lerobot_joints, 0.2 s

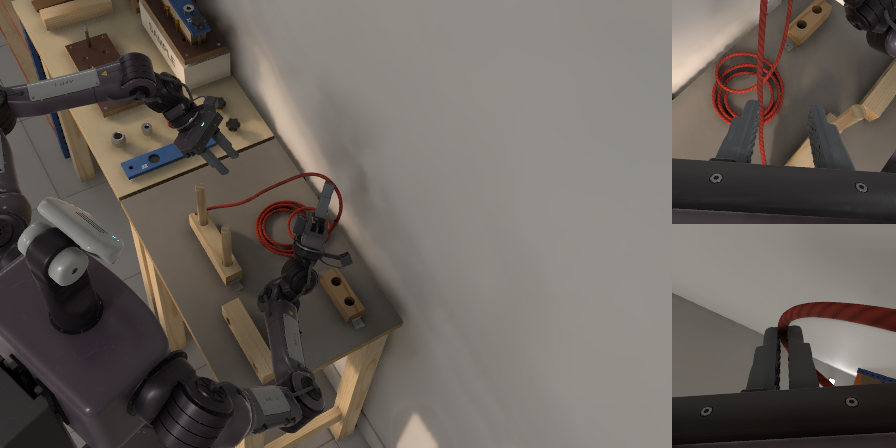R joints 39 14 -73 65 72 23 -25, 638 -42 333, 63 21 75, 61 46 -64, 6. L joints 98 62 -94 97 -54 28 -117, 564 181 293, 21 -65 -73, -95 -31 0, 38. Torso joints 822. Base. Camera -168 -565 1663, 47 29 -84, 64 -77 10
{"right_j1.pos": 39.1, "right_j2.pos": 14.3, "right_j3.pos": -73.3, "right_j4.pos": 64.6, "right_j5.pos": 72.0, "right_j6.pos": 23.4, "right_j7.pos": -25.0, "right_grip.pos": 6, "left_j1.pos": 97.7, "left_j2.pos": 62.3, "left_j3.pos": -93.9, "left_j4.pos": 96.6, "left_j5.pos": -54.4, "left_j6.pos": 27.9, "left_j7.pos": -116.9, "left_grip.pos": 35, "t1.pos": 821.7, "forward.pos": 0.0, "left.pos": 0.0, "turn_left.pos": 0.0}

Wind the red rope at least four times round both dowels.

{"right_j1.pos": 37.8, "right_j2.pos": 8.7, "right_j3.pos": -65.0, "right_j4.pos": 57.6, "right_j5.pos": 73.1, "right_j6.pos": 35.9, "right_j7.pos": -31.3, "right_grip.pos": 18, "left_j1.pos": 97.8, "left_j2.pos": 61.5, "left_j3.pos": -93.7, "left_j4.pos": 95.7, "left_j5.pos": -54.4, "left_j6.pos": 28.9, "left_j7.pos": -117.5, "left_grip.pos": 35, "t1.pos": 822.3, "forward.pos": -0.1, "left.pos": 0.1, "turn_left.pos": 0.0}
